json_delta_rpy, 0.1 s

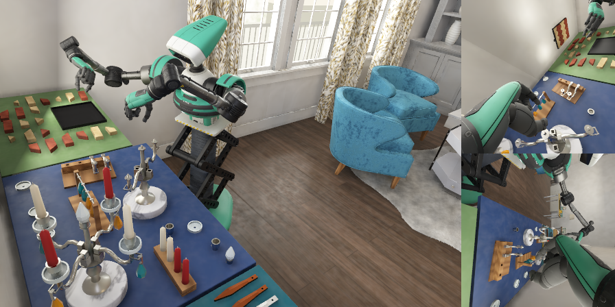R 499 -301 319, 58 27 -77, -40 92 2, 14, tips 15 26 124, 15 67 126, 6 43 74, -10 41 66, -21 39 59. L 608 176 375, -11 -21 -97, -60 79 -10, 19, tips 15 -23 124, 15 -71 125, 6 -44 74, -10 -40 66, -22 -39 59. Base. Camera 1303 982 891, -73 -43 -52, -56 83 9

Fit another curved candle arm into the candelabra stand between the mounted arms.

{"left": {"position": {"x": -8.6, "y": -22.5, "z": -2.8}, "rotation": {"roll": -0.5, "pitch": 0.3, "yaw": 1.4}, "grip": 0.19}}
